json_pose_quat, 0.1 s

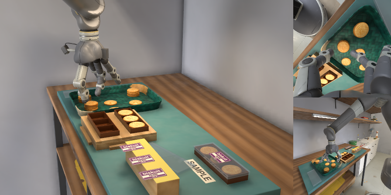R 534 244 80, -1 -1 -100, 75 66 -1, 51, tips 0 -38 175, 30 122 160, 0 36 178, -30 124 157. Base. Camera 225 -897 467, 38 86 -33, 91 -40 0
{"arm": {"position": [0.534, 0.244, 0.080], "rotation": [0.001, -0.411, -0.911, 0.007], "gripper": 0.051, "thumb": [0.000, -0.038, 0.175], "index": [0.030, 0.122, 0.160], "middle": [0.000, 0.036, 0.178], "ring": [-0.030, 0.124, 0.157]}, "base": [0.000, 0.000, 0.000]}

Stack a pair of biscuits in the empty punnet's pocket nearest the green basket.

{"arm": {"position": [0.533, 0.252, 0.074], "rotation": [0.002, -0.400, -0.917, 0.003], "index": [0.030, 0.126, 0.156]}}
